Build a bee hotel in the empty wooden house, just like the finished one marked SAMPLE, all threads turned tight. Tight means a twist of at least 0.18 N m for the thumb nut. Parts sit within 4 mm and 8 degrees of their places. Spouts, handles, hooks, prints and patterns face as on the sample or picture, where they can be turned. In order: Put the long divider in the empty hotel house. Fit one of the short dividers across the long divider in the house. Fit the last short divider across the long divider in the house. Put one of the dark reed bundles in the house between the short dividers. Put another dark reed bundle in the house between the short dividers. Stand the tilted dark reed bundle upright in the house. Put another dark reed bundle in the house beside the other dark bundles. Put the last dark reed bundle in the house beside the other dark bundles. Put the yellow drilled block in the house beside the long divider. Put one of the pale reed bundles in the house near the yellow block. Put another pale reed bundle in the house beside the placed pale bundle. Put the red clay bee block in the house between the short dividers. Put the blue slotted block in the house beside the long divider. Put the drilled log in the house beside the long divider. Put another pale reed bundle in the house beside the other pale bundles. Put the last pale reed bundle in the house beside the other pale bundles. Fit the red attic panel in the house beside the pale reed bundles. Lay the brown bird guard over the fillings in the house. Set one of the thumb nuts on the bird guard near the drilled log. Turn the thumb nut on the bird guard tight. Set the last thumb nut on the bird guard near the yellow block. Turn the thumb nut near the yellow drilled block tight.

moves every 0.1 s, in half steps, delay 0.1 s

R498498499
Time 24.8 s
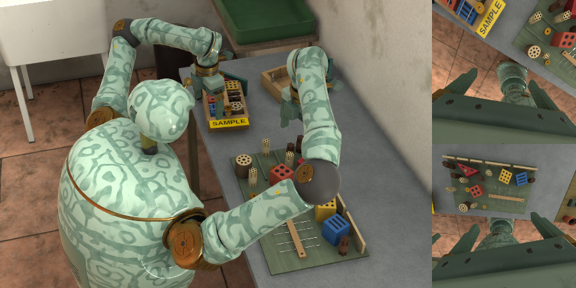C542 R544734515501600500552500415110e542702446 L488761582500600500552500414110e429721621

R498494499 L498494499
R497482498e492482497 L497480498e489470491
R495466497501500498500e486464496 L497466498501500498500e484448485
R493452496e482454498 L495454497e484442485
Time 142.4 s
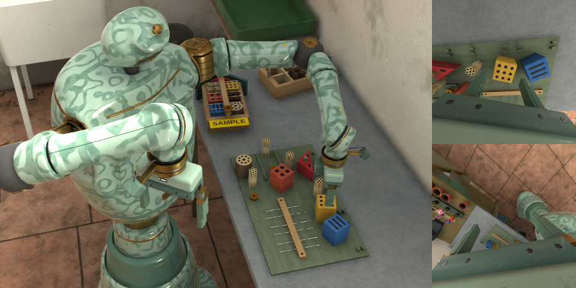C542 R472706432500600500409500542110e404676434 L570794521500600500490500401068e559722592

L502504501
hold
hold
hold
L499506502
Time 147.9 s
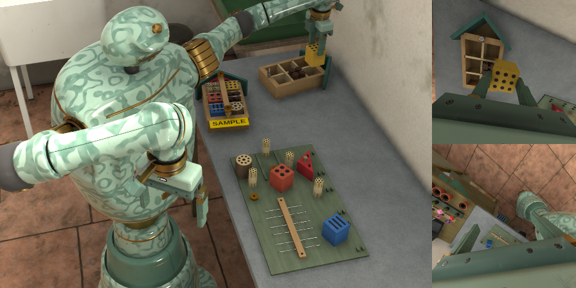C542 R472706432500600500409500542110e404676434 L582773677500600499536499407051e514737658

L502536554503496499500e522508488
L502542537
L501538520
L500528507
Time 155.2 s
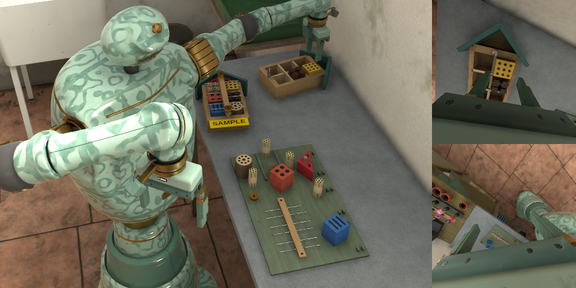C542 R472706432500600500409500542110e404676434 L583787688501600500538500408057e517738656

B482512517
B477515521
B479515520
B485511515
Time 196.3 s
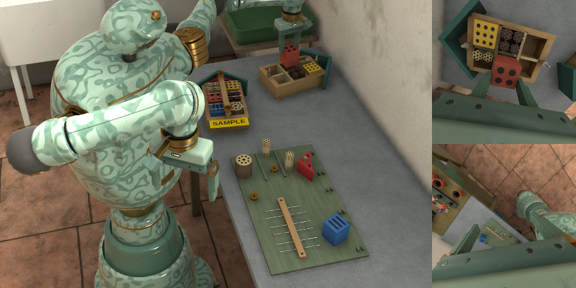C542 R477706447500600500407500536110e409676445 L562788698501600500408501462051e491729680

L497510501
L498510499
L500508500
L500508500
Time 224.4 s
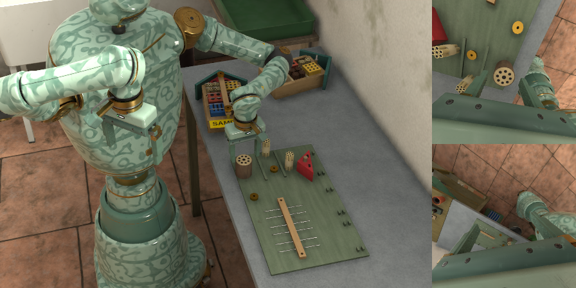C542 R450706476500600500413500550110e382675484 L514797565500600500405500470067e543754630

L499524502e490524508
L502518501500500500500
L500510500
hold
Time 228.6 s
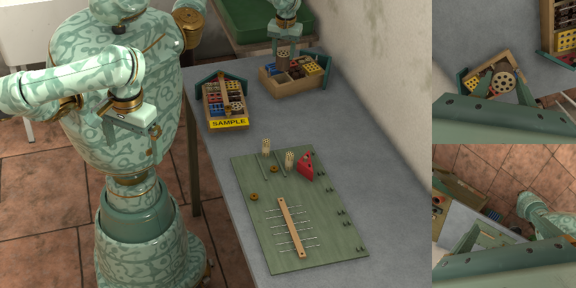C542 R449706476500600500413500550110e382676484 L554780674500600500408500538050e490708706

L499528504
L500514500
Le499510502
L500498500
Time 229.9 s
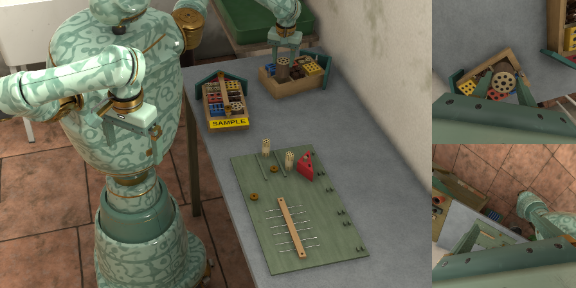C542 R450706476500600500413500550110e382676484 L554788675500600500408500538050e491712706

L499508502
L500510500
L500510500
L500510500
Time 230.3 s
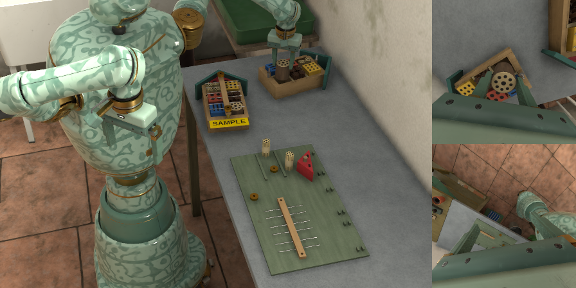C542 R450706476500600500413500550110e382676484 L554790675500600500408500538050e492713706

L498510499
L498510499
L500508500
L499508502
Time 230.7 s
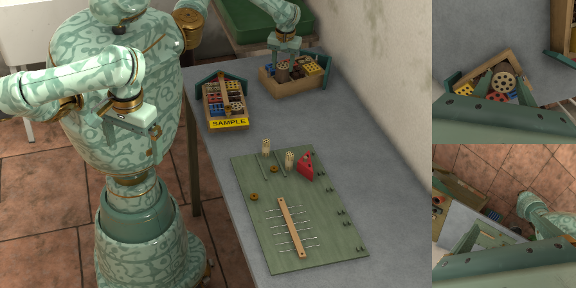C542 R450706476500600500413500550110e382676484 L554792674500600500408500538050e493713706

L499510502
L499510502
L500510500
L498510499
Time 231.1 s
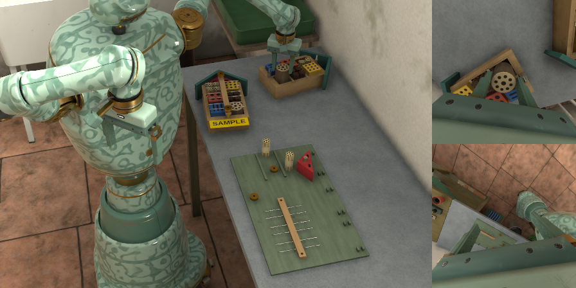C542 R450706476500600500413500550110e382676484 L554795675500600500408500538050e493714706

L498510499
L500508500
L500508500
L500510500
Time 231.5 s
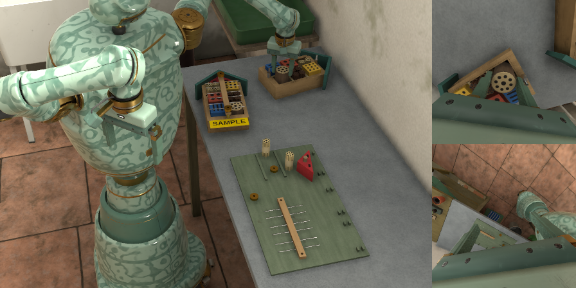C542 R450706476500600500413500550110e382676484 L554797675500600500408500538050e494715706

L499510502
L499510502
L500510500e499510502
L500508500
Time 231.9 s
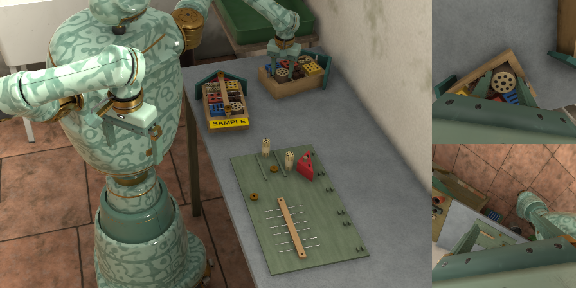C542 R450706476500600500413500550110e382676484 L554799675500600500408500538050e495715705

L500508500
L498510499
L497510501
L499510502
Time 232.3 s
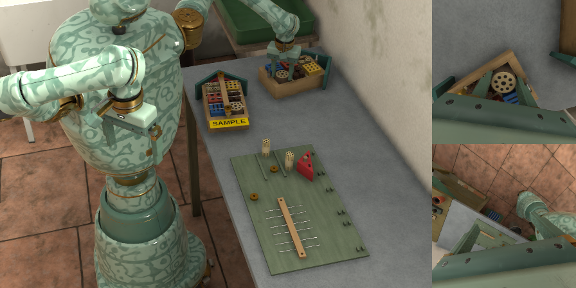C542 R450706476500600500413500550110e382676484 L554802675500600500408500538050e495717705

L500506500
L500500500
hold
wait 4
L500500500500500500510
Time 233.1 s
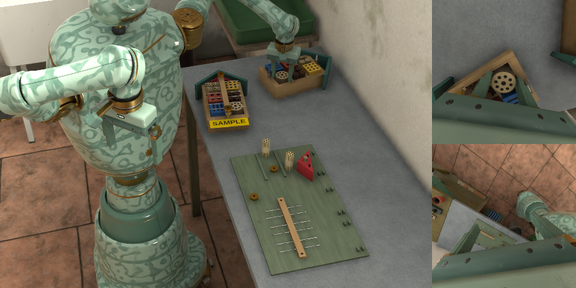C542 R449706476500600500413500550110e382676484 L554803675500600500408500538050e495717705

L500500500500500500506
hold
hold
hold
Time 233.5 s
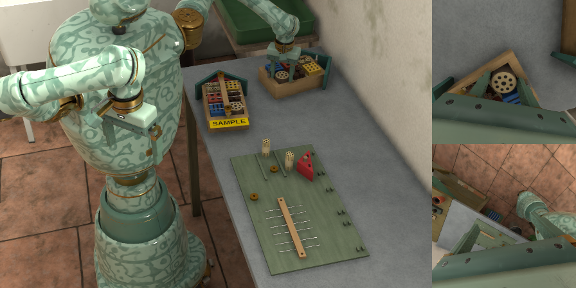C542 R450706476500600500413500550110e382676484 L554803675500600500408500538056e495717705

hold
L500486500
L498470499
L496450492
L493436481500500500485
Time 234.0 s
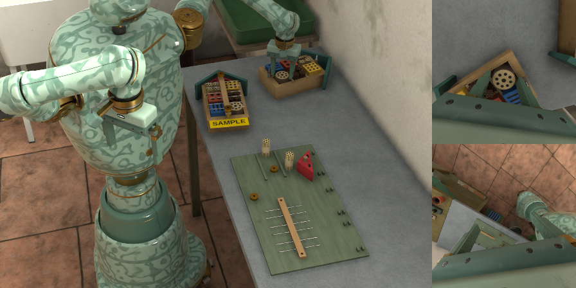C542 R450706476500600500413500550110e382676484 L554798674500600500408500538056e495716706

L488444449500504500500e498482499
L482460419500510500500e519492493
L479478402500514500500e538498487
L477490396499514502500e550504483
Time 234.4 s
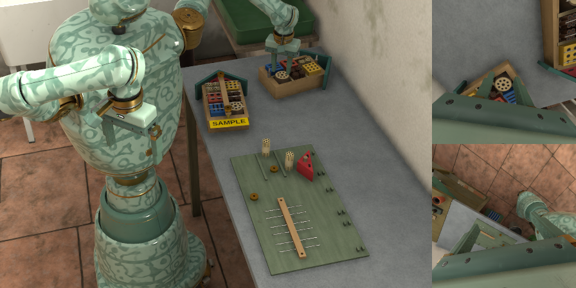C542 R449706476500600500413500550110e382676484 L551787661501600500410501543041e495712705

L477498396499514502500e557510480
L477500396498514499500
L476500395498512499500
L476498395499512502500
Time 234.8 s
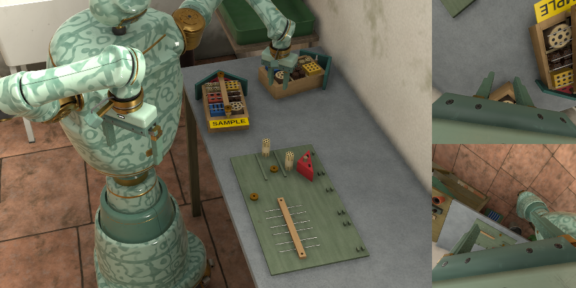C542 R450706476500600500413500550110e382676484 L546787638501600500415501552041e507714700

L476500398499512502500
L476500398500512500500
L477500396500514500500
L477500396498514499500
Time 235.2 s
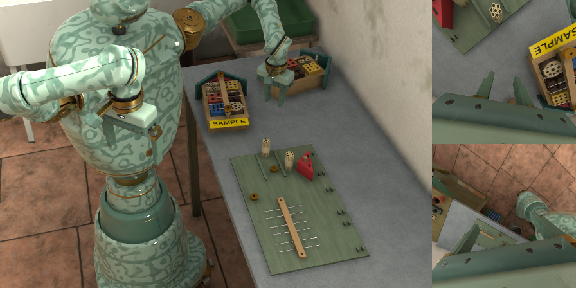C542 R450706476500600500413500550110e382676484 L540787615501600500420500560041e525720688

L477504401498514499500e566540412
L478512406497514501500e554536411
L485520425500510500500e540534426
L488530446500504500500e526528443
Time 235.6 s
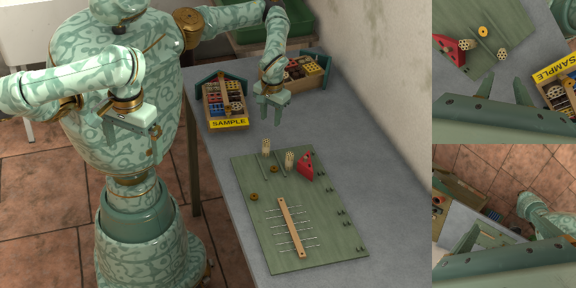C542 R450706476500600500413500550110e382675484 L535789594501600500426501568041e540730669

L491532470
L496526488
L498516499
hold
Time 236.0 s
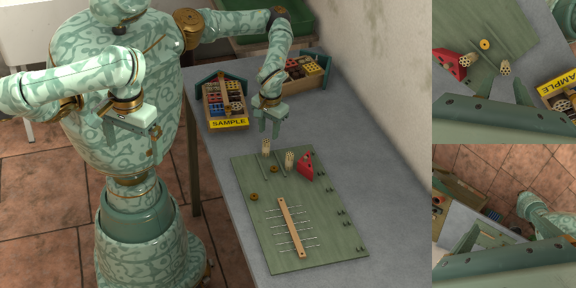C542 R450706476500600500413500550110e382676484 L534795588501600500427500568041e544734660

hold
hold
L500498500500502500500
hold
hold
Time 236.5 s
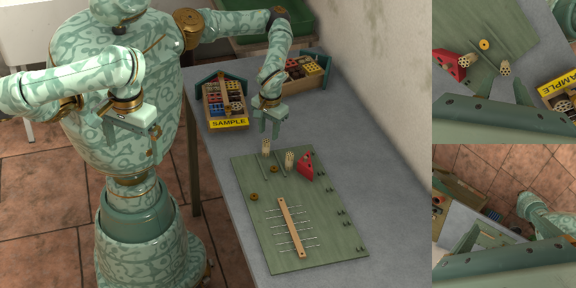C542 R450706476500600500413500550110e382676484 L534795588501600500428501569041e543735660

L497506501
L497514501
L497520501
L497524501
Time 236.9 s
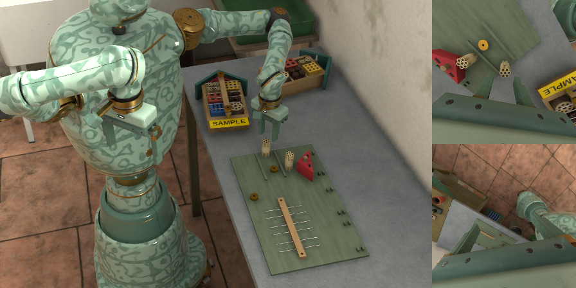C542 R450706476500600500413500550110e382676484 L534797588501600500428501569041e543735660

L499522502
L500516500
L500508500
hold
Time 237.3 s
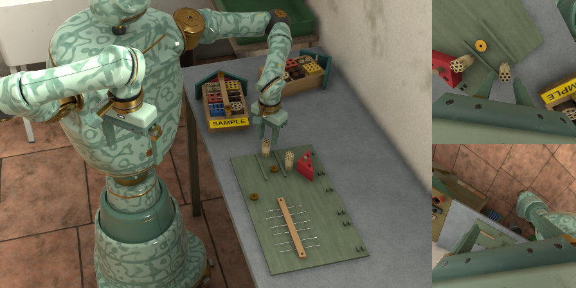C542 R450706476500600500413500550110e382676484 L534802588501600500428501569041e543737660

hold
L497500501500500500479
hold
hold
L500498500
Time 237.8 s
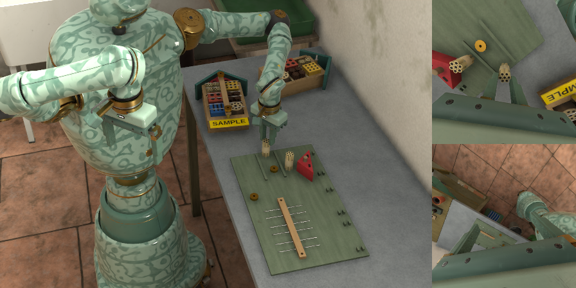C542 R450706476500600500413500550110e382676484 L534802588501600500428501569024e543737660

hold
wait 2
L500486500
L500472500
L499450502
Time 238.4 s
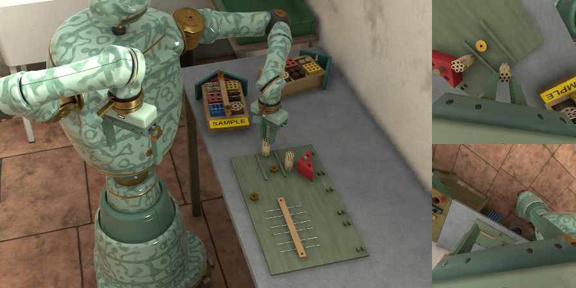C542 R450706476500600500413500550110e382676484 L534800588501600500428501569024e543737660

L499432502
L500422500
L503420507
L509422530
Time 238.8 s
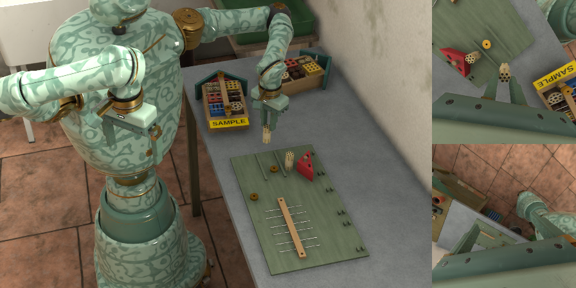C542 R450706476500600500413500550110e382676484 L534785588501600499428501569024e544732660

L516430556500496500500
L525452579500492500500
L531476595502490501500
L532490600502490501500
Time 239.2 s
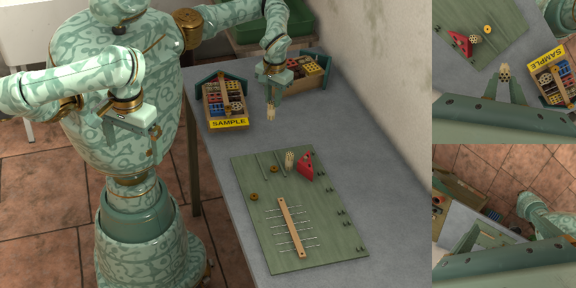C542 R450706476500600500413500550110e382676484 L538772602501600499425501566024e538725672

L532498600500490500500
L532500600500490500500
L532500600502492501500
L532500600503492499500e431492550
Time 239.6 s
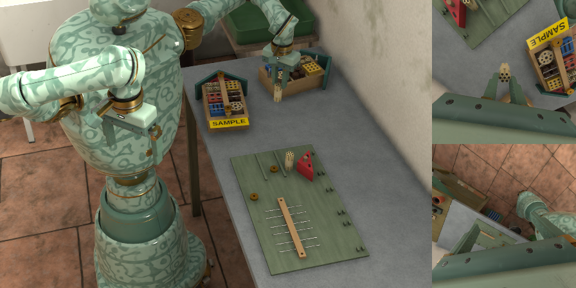C542 R449706476500600500413500550110e382676484 L545771624500600499420501561024e522720691

L531500598501490498500
L531500598500490500500
L532500600500490500500
L533498599501490498500e452504521
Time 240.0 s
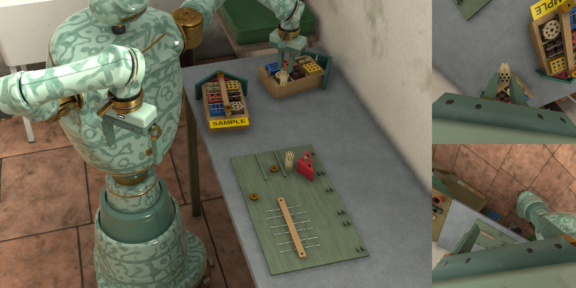C542 R449706476500600500413500550110e382675484 L553771646500600499416501555024e507718701

L533498599501492498500e460510517
L532500600503492499500e468506512
L532500600503490499500e477508509
L531500598501490498500e484510506
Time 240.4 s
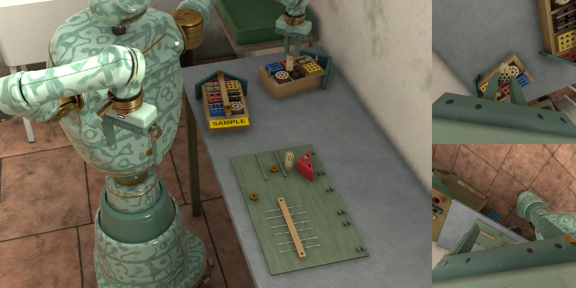C542 R450706476500600500413500550110e382676484 L560772668500600499413501549024e498719705

L531500598500490500500e493508503
L533502599502492501500e500510500
L534504597503492499500e509512497
L530514585503490499500
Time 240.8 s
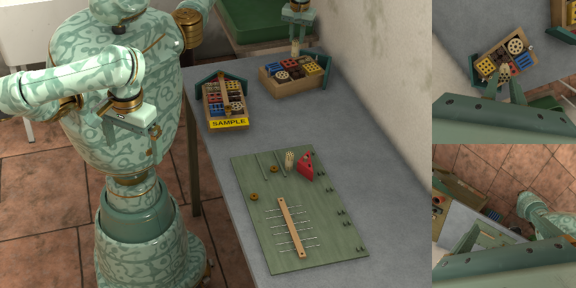C542 R450706476500600500413500550110e382676484 L567772690500600499410500543024e496721706

L524524569501492498500
L519536551501496498500
L514542533
L509540515
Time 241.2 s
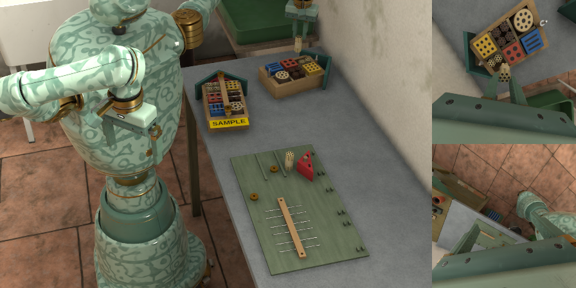C542 R449706476500600500413500550110e382676484 L572779704500600499408501538024e499724704

L503530502
L501514498
hold
L500500500
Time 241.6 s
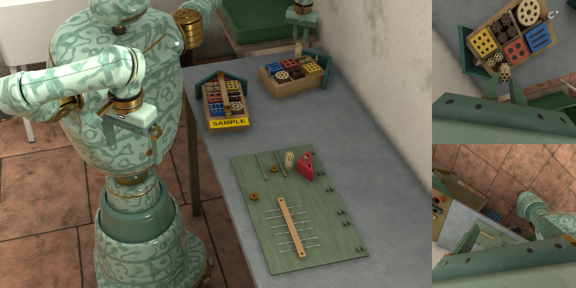C542 R449706476500600500413500550110e382676484 L573784705500600499408501538024e500726704

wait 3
L501500498
L504504501
L506508502
L503510499501502498500
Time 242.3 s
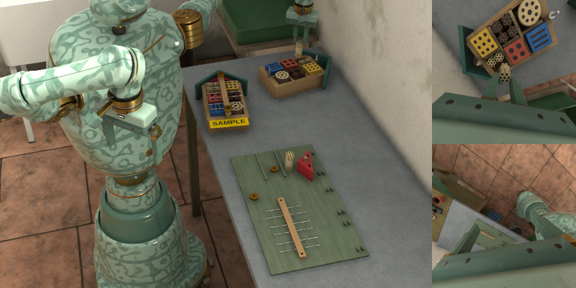C542 R449706476500600500413500550110e382676484 L573785705500600499408501538024e500726704

L500510500
L498508499500500500500
L499508497e506510499
L501510498
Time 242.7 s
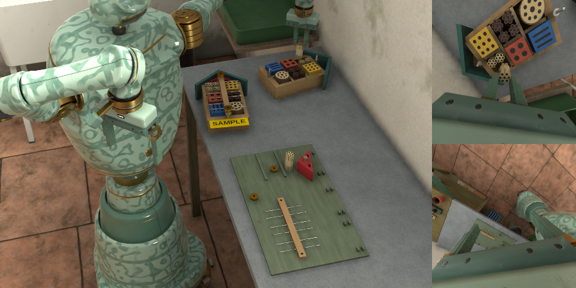C542 R449706476500600500413500550110e382676484 L574787705501600500408501539024e500727704

L501510498
L500510500
L500510500
L500510500
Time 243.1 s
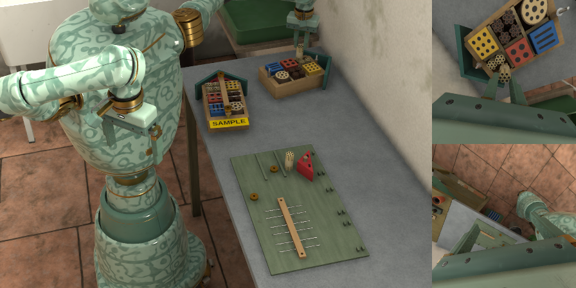C542 R450706476500600500413500550110e382675484 L574789705501600500408501539024e501728704

L500510500
L497508501
L497508501
L497510501
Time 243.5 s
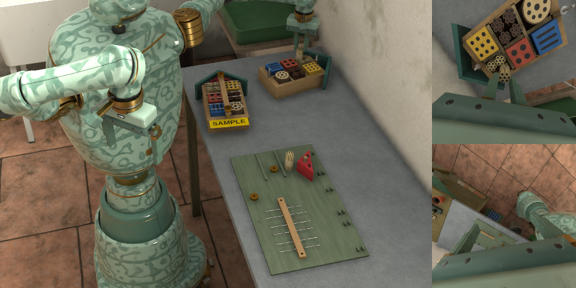C542 R450706476500600500413500550110e382675484 L574792705501600500408501539024e501729703

L497510501
L497510501
L498510499
L498510499
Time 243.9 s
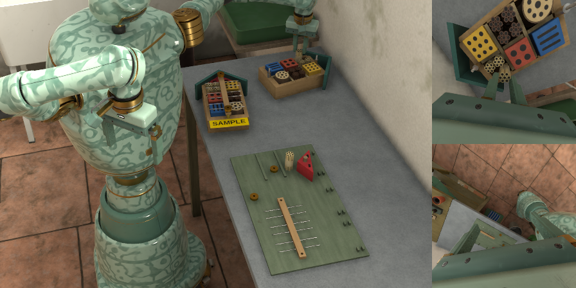C542 R450706476500600500413500550110e382675484 L573794705501600500408501539024e501730703

L498508499
L497508501
L499510502
L500510500
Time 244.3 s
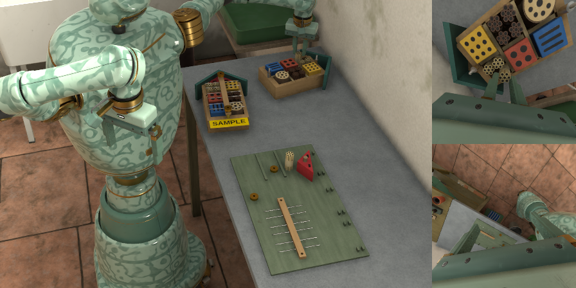C542 R450706476500600500413500550110e382675484 L573796705501600500408501539024e501730703

L500510500
L500510500
L500510500
L499508502
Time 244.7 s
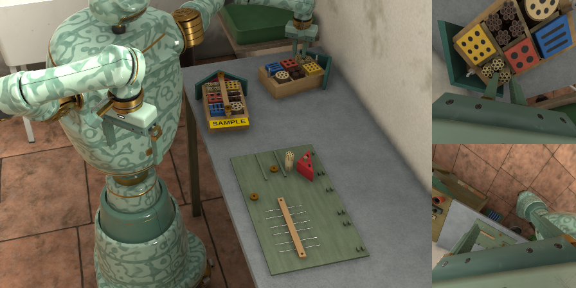C542 R450706476500600500413500550110e382675484 L573799705501600500408501539024e501731703

L497508501
L498510499
L500510500
hold
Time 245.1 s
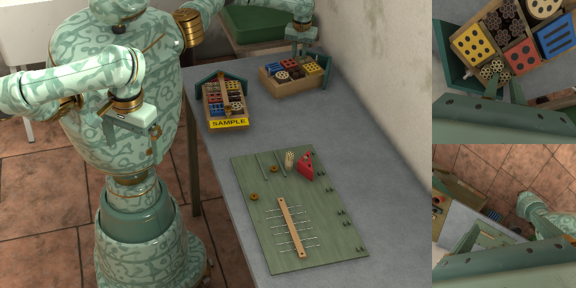C542 R450706476500600500413500550110e382675484 L573801705501600500408501539024e501731703

L500500500
hold
hold
hold
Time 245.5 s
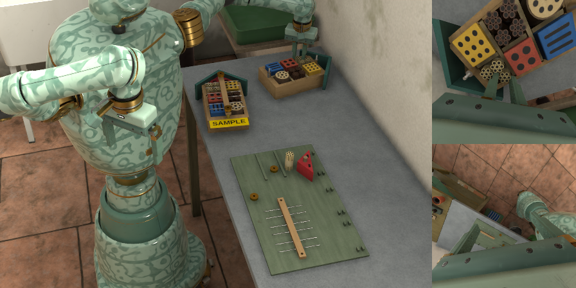C542 R450706476500600500413500550110e382675484 L573801705501600500408501539024e501731703

hold
hold
L500500500500500500510
L500500500500500500505
hold
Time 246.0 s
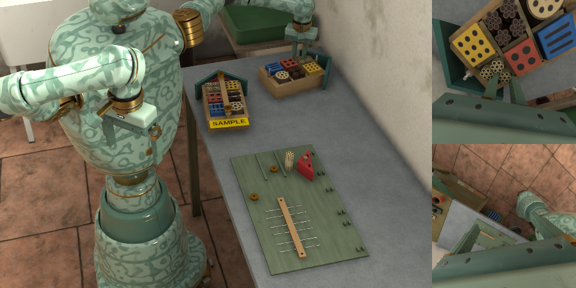C542 R450706476500600500413500550110e382675484 L573801705501600500408501539032e501731703

hold
hold
hold
hold
L500486500
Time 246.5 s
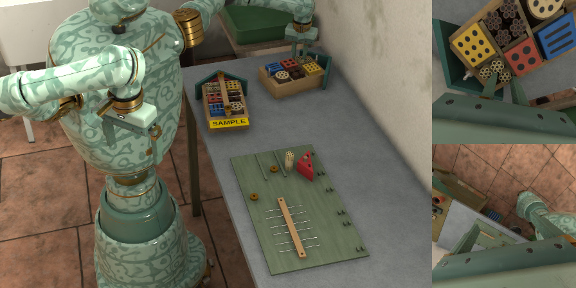C542 R450706476500600500413500550110e382675484 L573801705501600500408501539029e502731703

L498470499
L496452488
L494440470500498500513
L489448440500490500500
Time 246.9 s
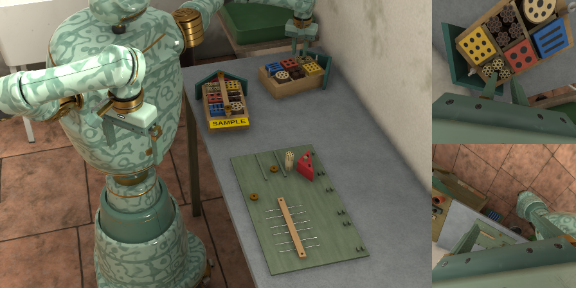C542 R450706476500600500413500550110e382675484 L573795704501600500408501539029e500729704

L485466414500482500500e496482502
L481484401499480502500e503488499
L482494397499480502500e509488497
L480498396499480502500e519486493
